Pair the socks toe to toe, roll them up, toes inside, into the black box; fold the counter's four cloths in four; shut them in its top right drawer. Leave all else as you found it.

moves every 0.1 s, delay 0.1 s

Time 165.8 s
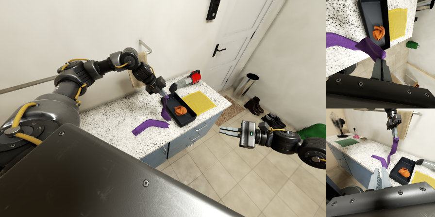C552 R571618309415534539530471591007e655556234 L506620368554584506584446504003e411567346 E525552

L505501499500516501500
L505501499500516501500
L505502499500517501500
L506502499500517501500
L507501499500517501500e518488507
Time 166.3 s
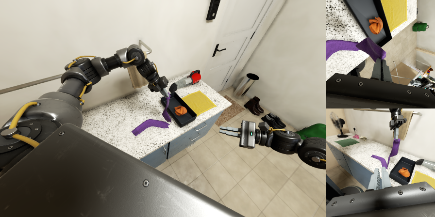C552 R571618309415534539530471591007e655556234 L509621368552585489582447479003e418566349 E525552

L507502498500517501500e518483507
L506502499501517501500e519485506
L506503498501517501500e522487506
L506503498501516501500e522487505
L506502499500515501500e523486504
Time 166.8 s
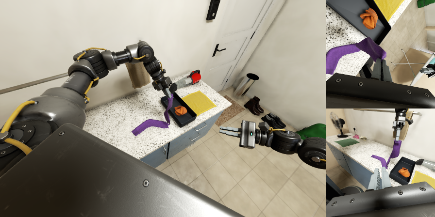C552 R571618309415534539530471591007e655556234 L513623367545586474572448454003e428559353 E525552

L505502499500515501500e523486503
L505502498501514500500e523485503
L505502498501513500500e521487503
L504502498501513501500
L503503499500512501500
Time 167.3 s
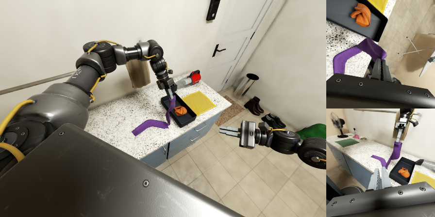C552 R571618309415534539530471591007e654556234 L515624366536586464558449437003e440551355 E525552

L505500500500511500500e522487501
L504502499501511501500
L503501499501510501500
L502501499500506500500
hold
